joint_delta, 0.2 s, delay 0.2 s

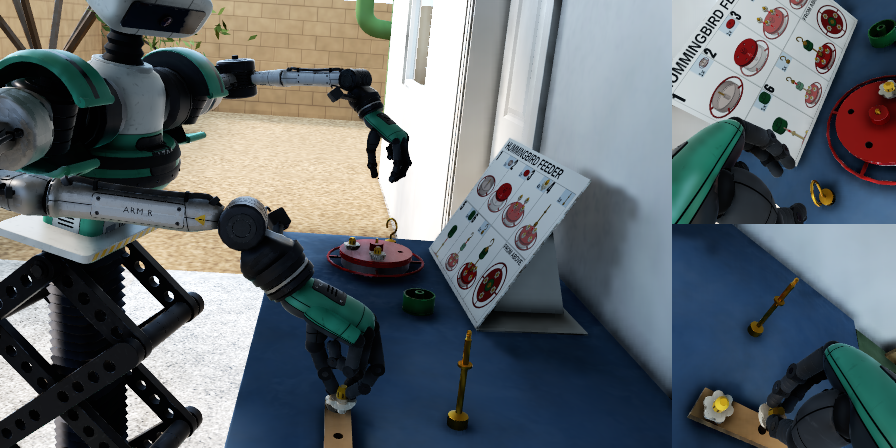R joints 83 77 -80 96 79 -44 11, 578 -388 74, 7 3 -100, 98 18 7, 6, tips 16 35 124, 24 54 125, 6 57 125, -10 40 59, -21 40 54. L joints 72 97 -56 115 96 -57 -1, 464 384 165, 1 0 -100, -94 35 -1, 34, tips 15 -22 125, 23 -71 126, 6 -72 126, -10 -40 66, -21 -39 60. Torso joints 216. Base. Camera 729 -1071 463, -24 93 -27, 96 26 7

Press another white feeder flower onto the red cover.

R543447532595448403602494t501512496i498494498m500494497r500501497l500501498 L499500499500500501500499t500500500m500500500r500500499l500500500 B500500500
